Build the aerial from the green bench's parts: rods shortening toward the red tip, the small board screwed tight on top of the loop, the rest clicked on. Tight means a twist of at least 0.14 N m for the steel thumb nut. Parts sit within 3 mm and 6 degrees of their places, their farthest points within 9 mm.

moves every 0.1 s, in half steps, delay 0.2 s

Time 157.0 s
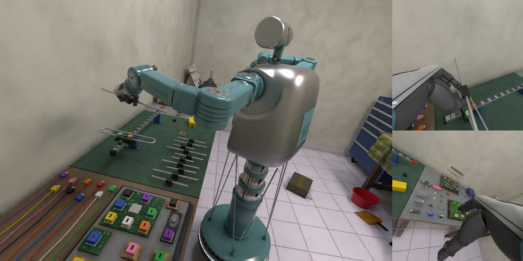C525 R594569618500600500426500567096t515488623i521606624m504606625e682520583 L441571452512581558598500479011t515472624i522437626m507455562e516539373

Lt502487496i500513496
hold
hold
L500500503t499487497
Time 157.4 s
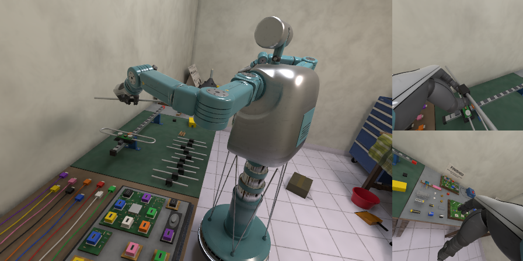C525 R594569618500600500426500567096t515488623i521606624m504606625e682520583 L441571452512580558598500479012t520472624i515436626m507455562e516539373

hold
hold
hold
R500502500e500504500 L500502500t498487496e502498499
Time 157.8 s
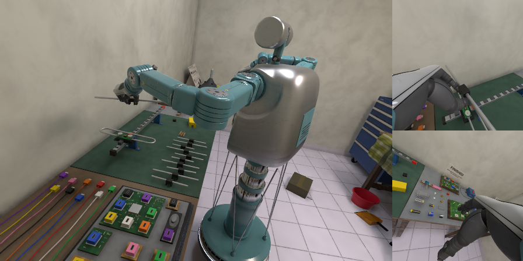C525 R594569618500600500426500567096t515488623i521606624m504606625e682520583 L441571452512580558598500479012t519472624i515436626m507455562e516539373

R498514501e499510498 L500512500e501494502
R498530501e497520500 L500528500e501496502
R498544501e497526500 L498544501e501502504
R498552501e496526498 L498552501500500500500e499506506
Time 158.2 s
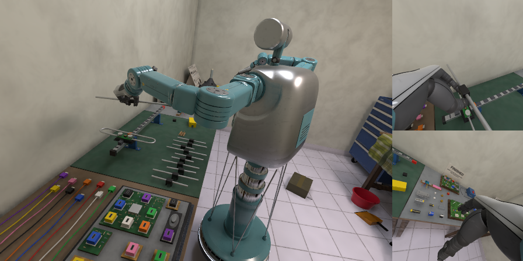C525 R593573618500600500426500567096t515488623i521606624m504606625e682523583 L441574452513580558598500479012t517473624i515436626m507455562e516538373

R499550498e496528498 L500550500e500516507
R500542500e497526495 L498542501e502522506
R500540500e497526495 L498538501e502524506
R500540500e495526496 L500540500e502524506
